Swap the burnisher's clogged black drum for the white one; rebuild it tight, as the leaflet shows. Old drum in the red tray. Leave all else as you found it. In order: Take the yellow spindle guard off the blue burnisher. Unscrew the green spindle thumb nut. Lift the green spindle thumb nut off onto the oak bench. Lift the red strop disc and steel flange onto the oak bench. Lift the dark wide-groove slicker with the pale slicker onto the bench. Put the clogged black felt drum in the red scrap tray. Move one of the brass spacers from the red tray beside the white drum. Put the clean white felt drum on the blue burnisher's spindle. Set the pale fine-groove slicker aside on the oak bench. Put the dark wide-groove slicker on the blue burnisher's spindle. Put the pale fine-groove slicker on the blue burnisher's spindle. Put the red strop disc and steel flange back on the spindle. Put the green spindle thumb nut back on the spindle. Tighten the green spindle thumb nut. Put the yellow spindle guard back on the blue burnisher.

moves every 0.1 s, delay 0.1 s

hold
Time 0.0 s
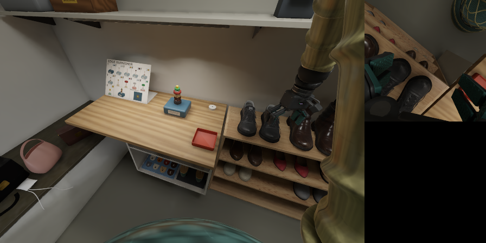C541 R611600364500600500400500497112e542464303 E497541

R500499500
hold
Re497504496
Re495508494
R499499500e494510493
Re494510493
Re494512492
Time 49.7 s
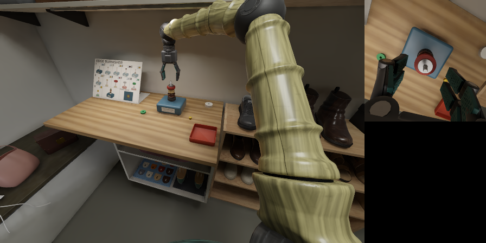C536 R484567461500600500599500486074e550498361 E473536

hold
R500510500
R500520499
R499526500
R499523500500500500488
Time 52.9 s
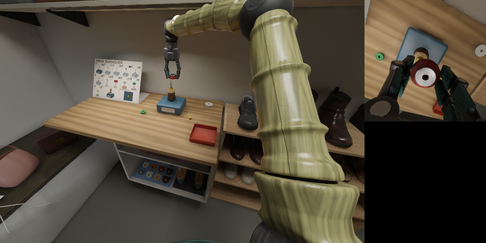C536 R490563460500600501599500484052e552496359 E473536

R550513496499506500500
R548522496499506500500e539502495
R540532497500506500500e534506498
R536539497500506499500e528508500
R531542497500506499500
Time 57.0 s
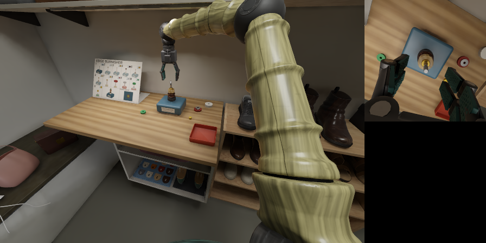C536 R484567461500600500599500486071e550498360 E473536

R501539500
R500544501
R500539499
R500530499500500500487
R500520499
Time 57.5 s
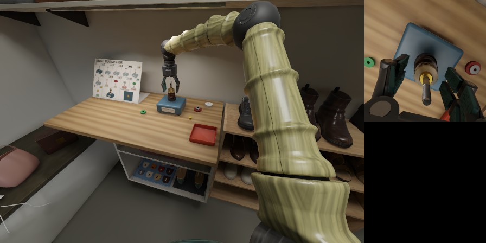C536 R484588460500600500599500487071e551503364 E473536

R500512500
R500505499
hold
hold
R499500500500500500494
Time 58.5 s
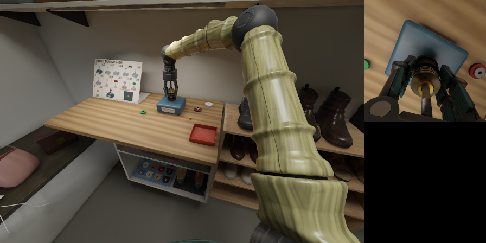C536 R484592461500600500599500487048e551504365 E473536

R500499500500500500490
hold
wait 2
R499488499
R499474499
R499460499
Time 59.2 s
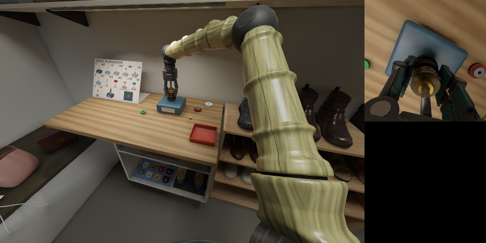C536 R484591460500600500599500487047e551504365 E473536

R500452500
R500450500
R499454498e499490493
R495466492
R490479484500499500500
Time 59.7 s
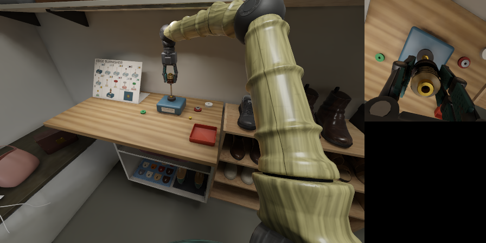C536 R484567460500600500599500487047e550498361 E473536

R483492472500497500500
R478500462500496500500
R476510458500496500500
R477520461500496500500
R481532468499496500500
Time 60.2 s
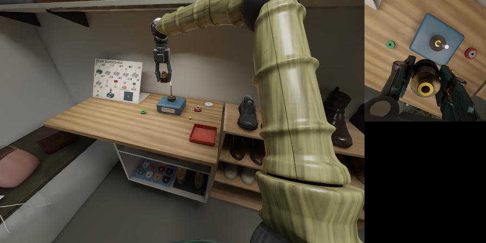C536 R475564445500600501600500492047e551490354 E473536

R485541474499496500500
R487546479499496500500
R489546481500496500500
R490548484500497501500
R493548487500498501500
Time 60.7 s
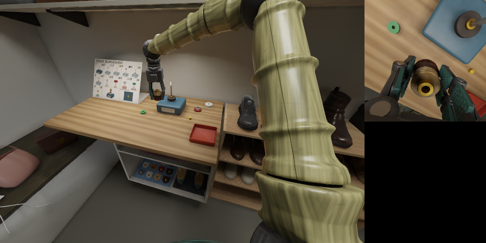C536 R466586431500600500600500499047e549490354 E473536

R496549493
R498549496500499500500
R499541498
R500531499
R500520500
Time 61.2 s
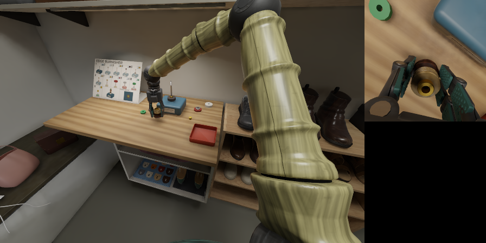C536 R464612427500600500600500502047e545497360 E473536

R500512500500500500516e500507505
R500505500
hold
hold
R500500499
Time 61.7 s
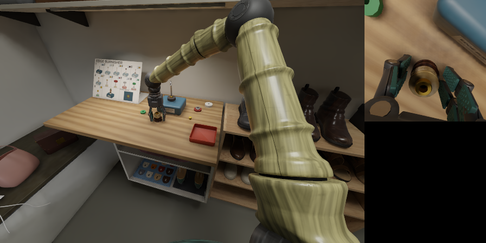C536 R464618427500600500600500502063e544500362 E473536

R500500499
hold
hold
R499491500
R500481500
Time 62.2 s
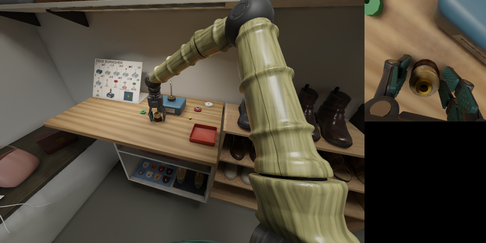C536 R464618427500600500600500502064e545500362 E473536

R500470499
R500462500501500500515
R501453503507501499500
R503447506513503499500
R506444510517504498500
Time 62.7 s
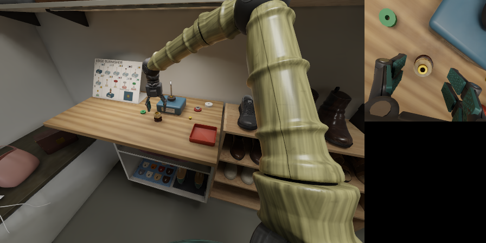C536 R464599428501600507600499501079e547492355 E473536

R510445516519504498500
R511447521521504498500
R513449523522504498500
R516455529522504498500e490476467
R520465536522504499500e489483475
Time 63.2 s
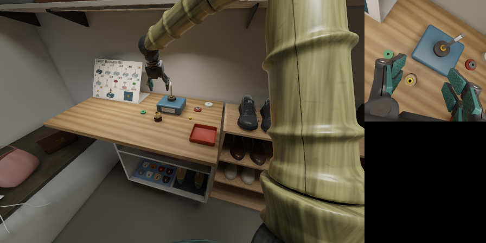C536 R470570439505590542600498492079e545474336 E473536

R526482544521503499500
R527496546519503499500
R522503538514502499500
R516504528510501499500
R509502514
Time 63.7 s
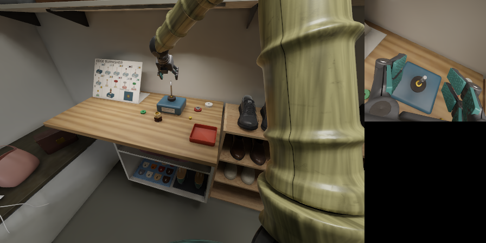C536 R483563460509573568599500487079e537469329 E473536

hold
hold
hold
hold
hold
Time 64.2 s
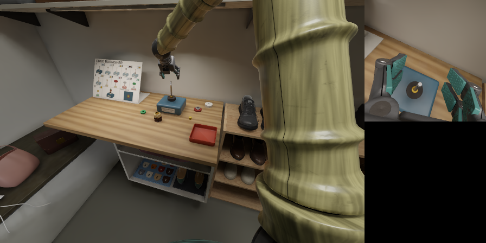C536 R484564462510571570599500487079e535470329 E473536

R500501500
R500501501
hold
hold
hold
R499510500
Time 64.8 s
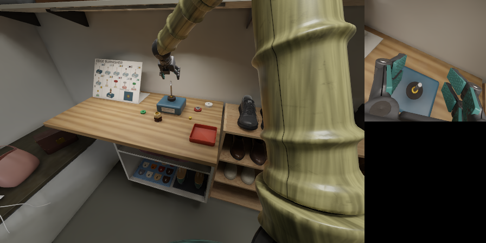C536 R485564462510571570599500487079e534470329 E473536

R498523500
R497535500
R498541500e477510509
R500545499e475512510
R500544500e472513508
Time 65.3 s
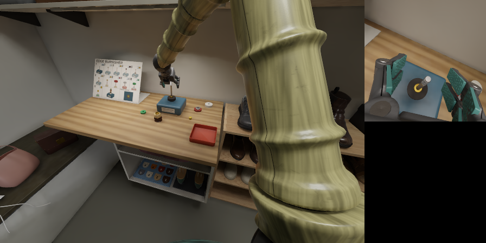C536 R484580462510571570599500487079e527473332 E473536

R500537499e473512506
R500527499500500500488e479510504
R500517499e485507503
R501512500e491505502
R500506500e495502501
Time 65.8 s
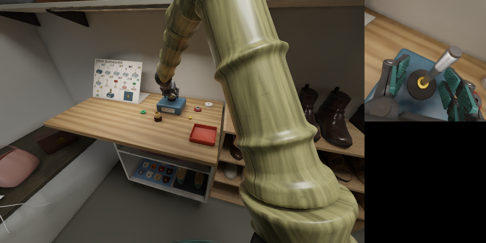C536 R484596462510571570599500487067e514479336 E473536

Re499501500
hold
R500499500500500500493
hold
hold
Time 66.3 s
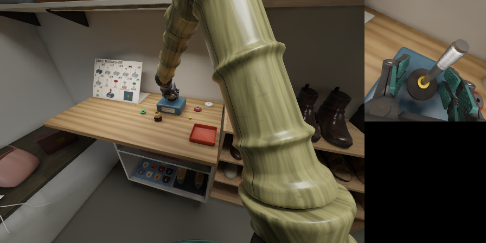C536 R484597462510571570599500487067e513479336 E473536

hold
hold
hold
R499500499500500500496
hold
R500500500500500500494
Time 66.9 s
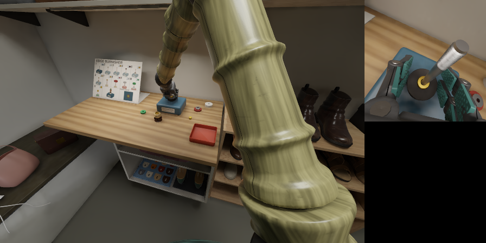C536 R484597462510571570599500487055e513479336 E473536

hold
R500500500500500500493
R500500500500500500504
hold
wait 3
R500489500
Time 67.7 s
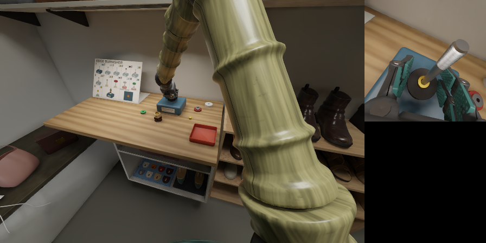C536 R484597462510571570599500487054e513479336 E473536

R500478500
R500464500
R500458500
R499454500
R500454500e529488492
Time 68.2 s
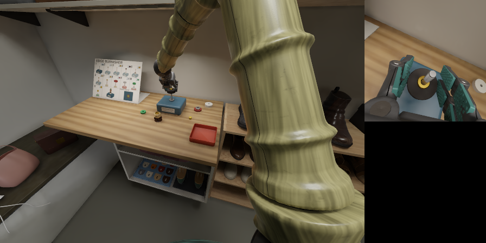C536 R484581462510571570599500486054e523475333 E473536

R500456500e526490493
R500461499e521491492
R504473493501502500500e513491489
R510484485501504500500e506488483
R519493473500506500500e501484474
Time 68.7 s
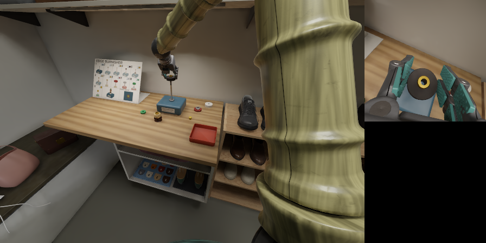C536 R485562460511570570599500485054e535469328 E473536

R525498463500508500500e499481467
R529503457500510500500e496482464
R530508457499511500500e492484465
R529514459499512499500e487488470
R528519459499512499500
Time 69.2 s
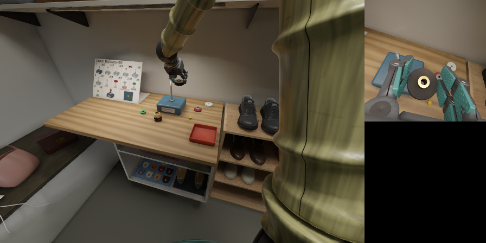C536 R499563440521570568595501469054e533460311 E473536

R527522461499513500500
R527524461499513500500
R526524461499513499500
R526524461500513499500
R526524461500512500500
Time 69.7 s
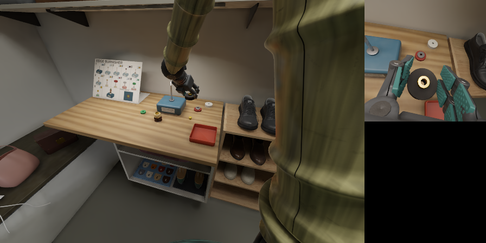C536 R514575419536570561586500449054e522456298 E473536

R527524461499512500500e483500486
R527524461499511500500e485501489
R526525462500510500500e482502490
R523528465500508500500e475506494
R519531470499507500500
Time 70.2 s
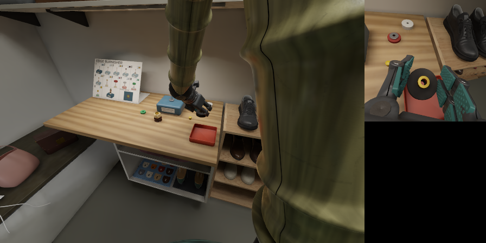C536 R528589398547570553574501433054e511457289 E473536

R512530482
R505525492e483511513
R501514497e496505511
Re502501505
hold
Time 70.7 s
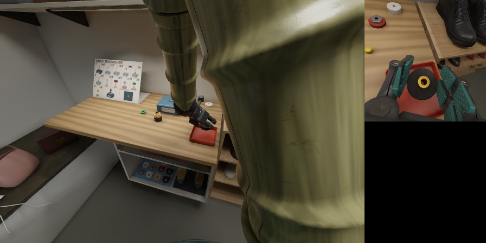C536 R532601391550571550571500429054e499462292 E473536

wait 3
R500499500
hold
R500499500
hold
hold
